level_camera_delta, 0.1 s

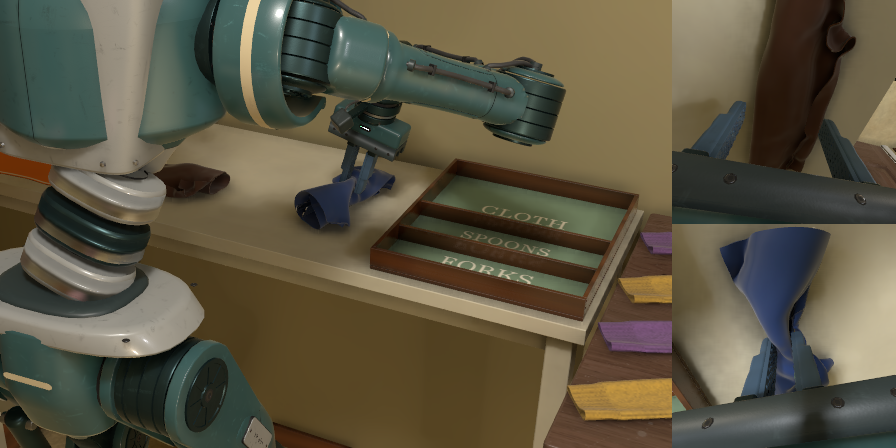R 34 673 1426, -24 96 11, -87 -26 42, 17. L -293 651 1526, 0 100 -1, -39 -1 -92, 75. Base. Camera 719, 0 46 89, 100 -1 0

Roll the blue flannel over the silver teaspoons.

R510507495500500500498 L500500500 B500500500
